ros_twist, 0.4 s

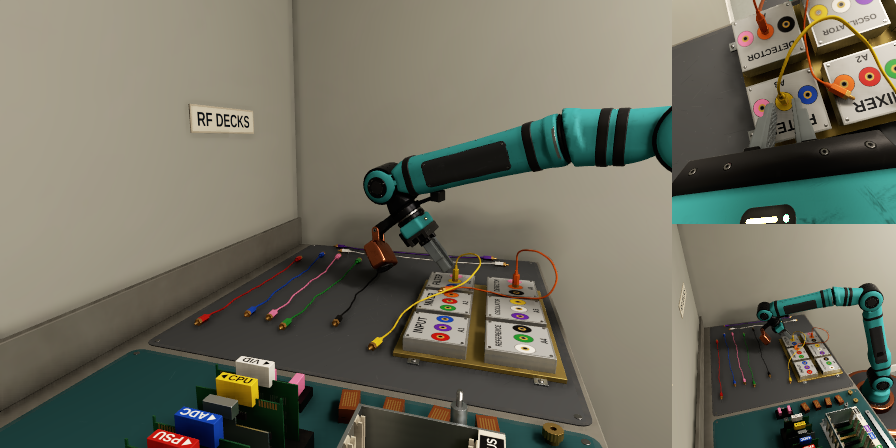R 620 -202 69, -63 5 -78, 6 100 1, 21. Base. Camera 520 740 342, 35 -92 -19, -93 -35 -1

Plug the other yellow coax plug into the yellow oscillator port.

twist: {linear: {x: 0.103, y: 0.002, z: 0.148}, angular: {x: -0.03, y: -0.66, z: 0.02}}
gripper: {position: 0.032}
cmd_vel: {linear: {x: 0.000, y: 0.000}, angular: {z: 0.000}}
